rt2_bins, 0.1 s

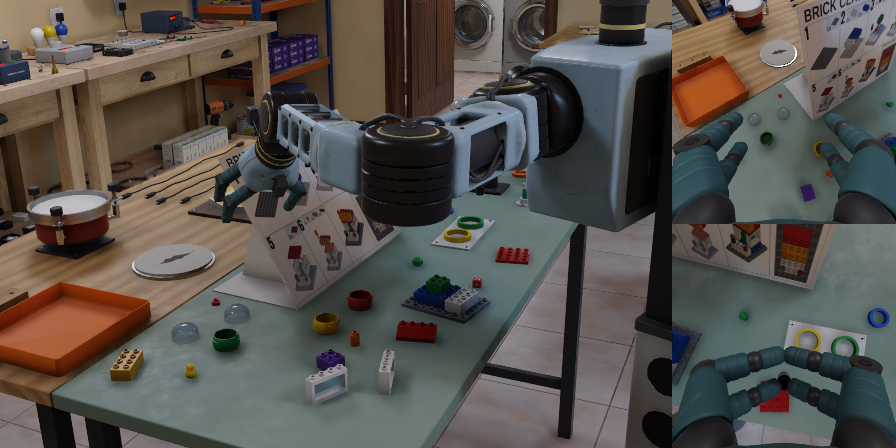R 454 -194 144, 39 23 -89, 51 -86 1, 0, tips 19 -6 109, 19 7 108, -19 11 110, -19 -11 110. L 442 358 258, 66 -21 -72, -30 -95 0, 85, tips 19 50 131, 19 -51 131, -19 -50 131, -19 50 131. Base. Camera -533 1118 669, 68 -65 -35, -70 -72 -4

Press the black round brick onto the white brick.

0 119 144 125 128 127 137 255 128 128 128 128 128 128 128 128 128 128 128 128 128 128 128 128 128 128 60 128 128 128 128 128 128 128 128 128 128 128 128 128 128 128
